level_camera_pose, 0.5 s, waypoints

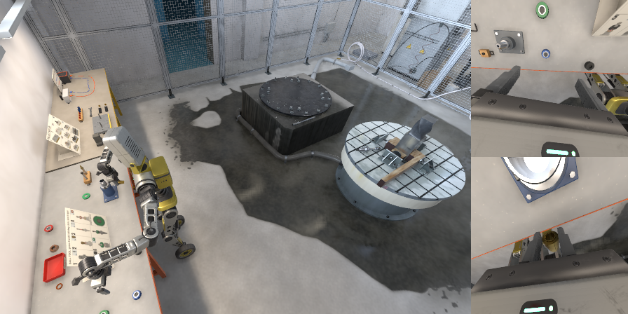R -933 1430 1052, 12 99 4, -29 0 96, 32. L -625 1227 299, 0 100 0, -29 0 96, 110. Base. Camera 1570, 1 73 68, 100 -1 0
R267857513512599504471500596032 L344807325500600500471500596110 B500500500

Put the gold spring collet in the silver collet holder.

R260841510501600500543499591000
